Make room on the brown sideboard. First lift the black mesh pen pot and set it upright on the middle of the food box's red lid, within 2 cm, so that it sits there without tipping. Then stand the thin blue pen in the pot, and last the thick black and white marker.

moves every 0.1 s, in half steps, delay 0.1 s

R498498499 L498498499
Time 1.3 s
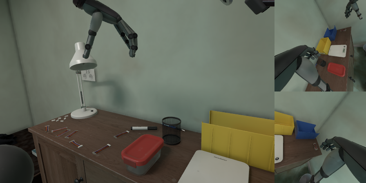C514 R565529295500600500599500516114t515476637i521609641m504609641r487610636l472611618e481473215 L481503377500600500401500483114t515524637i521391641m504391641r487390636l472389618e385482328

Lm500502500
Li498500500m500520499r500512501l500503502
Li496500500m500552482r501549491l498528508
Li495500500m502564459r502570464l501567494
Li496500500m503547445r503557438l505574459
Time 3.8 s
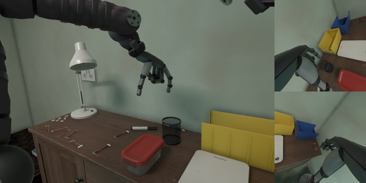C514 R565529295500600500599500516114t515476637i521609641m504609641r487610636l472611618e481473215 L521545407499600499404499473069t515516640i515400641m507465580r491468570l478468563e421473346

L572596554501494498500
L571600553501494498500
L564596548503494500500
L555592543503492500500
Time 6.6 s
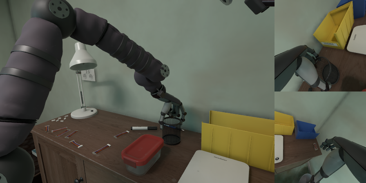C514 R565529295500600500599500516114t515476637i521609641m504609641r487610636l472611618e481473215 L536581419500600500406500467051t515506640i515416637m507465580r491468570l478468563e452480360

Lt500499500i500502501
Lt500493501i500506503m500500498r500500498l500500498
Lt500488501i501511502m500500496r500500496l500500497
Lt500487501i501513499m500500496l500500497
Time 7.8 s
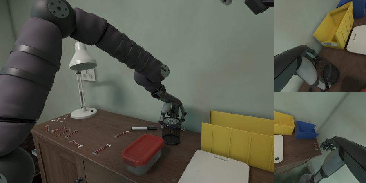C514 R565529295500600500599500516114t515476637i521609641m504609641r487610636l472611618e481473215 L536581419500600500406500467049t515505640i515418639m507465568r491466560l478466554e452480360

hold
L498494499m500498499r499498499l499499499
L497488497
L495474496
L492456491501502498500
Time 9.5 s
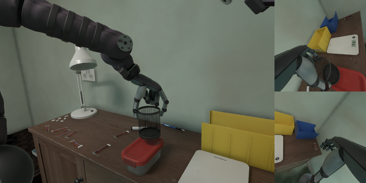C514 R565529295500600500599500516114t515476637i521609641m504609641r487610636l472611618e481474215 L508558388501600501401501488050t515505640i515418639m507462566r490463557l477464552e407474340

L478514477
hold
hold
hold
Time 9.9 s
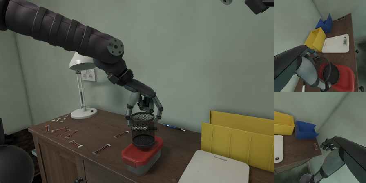C514 R565529295500600500599500516114t515476637i521609641m504609641r487610636l472611618e481473215 L504561384500600500400500492050t515505640i515418639m507462566r490463557l477464552e404475339

hold
L500500497
hold
L500504497
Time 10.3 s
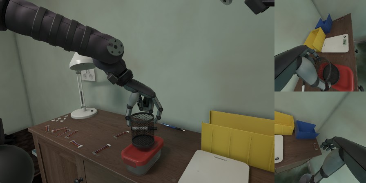C514 R565529295500600500599500516114t515476637i521609641m504609641r487610636l472611618e481473215 L504561384500600500400500492050t515505640i515418639m507462566r490463557l477464552e405475339

L500508500
L500510500
L500510500t500490501i500509499
L498508499t500497501i500503500
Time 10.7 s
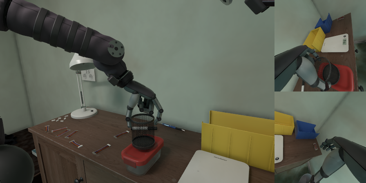C514 R565529295500600500599500516114t515476637i521609641m504609641r487610636l472611618e481473215 L504562384500600500400500492050t515505640i515418639m507462566r490463557l477464552e405475340

L498506499t500501500i500499502
Lt500503500i500497502
Lt500505500i500495501
Lt500511499i500486500m500502506r500502505l501502504
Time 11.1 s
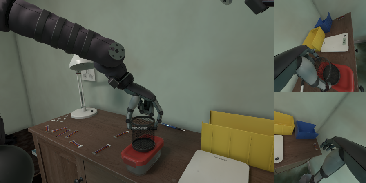C514 R565529295500600500599500516114t515476637i521609641m504609641r487610636l472611618e481473215 L505564384500600500400500492055t515508640i515415641m507462566r490463557l477464552e406475340

Lt500508500m500501507r501504508l501504507
Lt500502500m500501507r501504508l501503508
Lm500501507r500501506l500501506
Lm500501506r500500504
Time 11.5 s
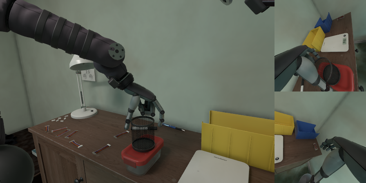C514 R565529295500600500599500516114t515476637i521609641m504609641r487610636l472611618e481473215 L505564384500600500400500492068t515516640i515402640m507464574r491468566l478468560e406475340

Lm500501504r500500503l500500502
L498492499m500500502
L498484499
L500466503
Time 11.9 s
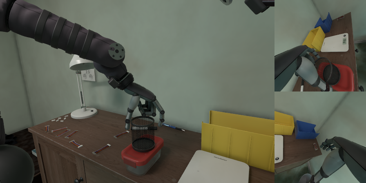C514 R565529295500600500599500516114t515476637i521609641m504609641r487610636l472611618e481473215 L505563384500600500400500492066t515515640i515402640m507465579r491468570l478468562e406475340

L502446507501496498500
L509434523503490500500
L519436546504484501500
L530456571506480502500
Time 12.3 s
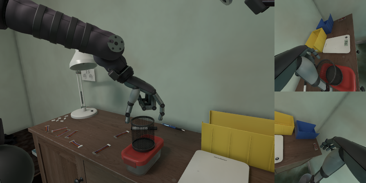C514 R565529295500600500599500516114t515476637i521609641m504609641r487610636l472611618e481473215 L506554388500600501401500487067t515515640i515402640m507465579r491468570l478468562e405474339

L541484595507478504500
L546512611509478502500
L549534620509480502500
L549550620507480501500
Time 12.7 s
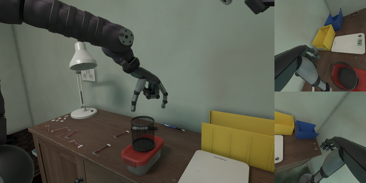C514 R565529295500600500599500516114t515476637i521609641m504609641r487610636l472611618e481473215 L512553402498600504403499477067t515515640i515402640m507465579r491468570l478468562e418473344

L548562617507482501500
L545570615507482501500
L544576611507484501500
L542582607507482501500
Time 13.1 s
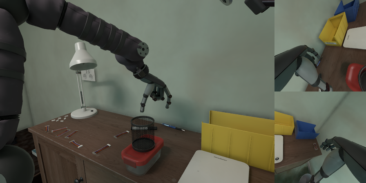C514 R565529295500600500599500516114t515476637i521609641m504609641r487610636l472611618e481473215 L520563421497600507405499467067t515515640i515402640m507465579r491468570l478468562e436475353

L541590601507482501500
L537596590507480501500
L533602579507480501500
L528596564507482501500
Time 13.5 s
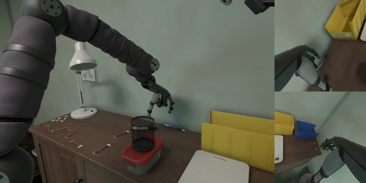C514 R565529295500600500599500516114t515476637i521609641m504609641r487610636l472611618e481473215 L526577437495599509409499458067t515515640i515402640m507465579r491468570l478468562e453482362

L520584548507486501500
L516562531
L510538519
L507520511
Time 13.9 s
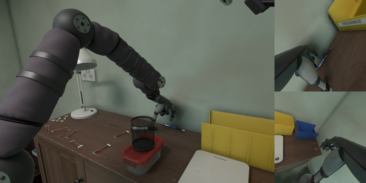C514 R565529295500600500599500516114t515476637i521609641m504609641r487610636l472611618e481473215 L530591445493599511413499451067t515515640i515402640m507465579r491468570l478468562e462488367

hold
hold
hold
hold
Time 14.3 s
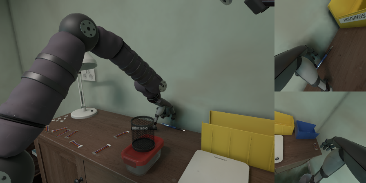C514 R565529295500600500599500516114t515476637i521609641m504609641r487610636l472611618e481473215 L531593447493599512413500451067t515515640i515402640m507465579r491468570l478468562e463489367

L500500497501498498500
L504504498503494500500
L508506499502492501500
L511506499503490503500
L510504500
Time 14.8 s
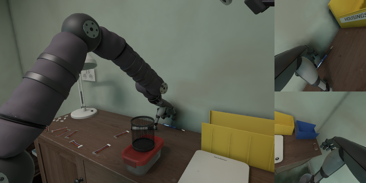C514 R565529295500600500599500516114t515476637i521609641m504609641r487610636l472611618e481473215 L532594447492599513415500448067t515515640i515402640m507465579r491468570l478468562e467489366

L506506499503494500500
L501510498
L500512497
L500512497
